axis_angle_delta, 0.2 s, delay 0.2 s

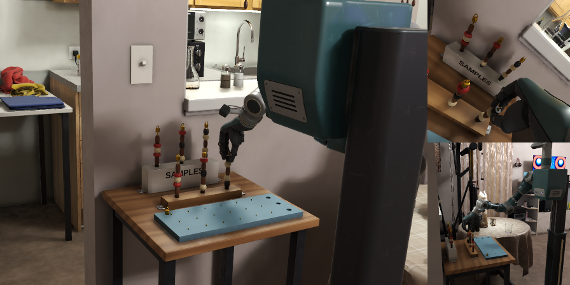R 607 -156 130, 6 0 -100, 100 1 6, 9, tips 15 34 125, 24 59 126, 6 59 126, -10 41 59, -21 40 54. Base. Camera -636 640 574, 83 -49 -26, -50 -86 5

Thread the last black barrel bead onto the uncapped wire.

position: 0.0 0.0 0.0; gripper: 1.0; thumb: 0.0 -0.1 0.0; index: 0.0 0.1 0.0; middle: 0.0 0.1 0.0; ring: 0.0 0.0 0.0; little: 0.1 0.0 0.1
base: 0.0 0.0 0.0
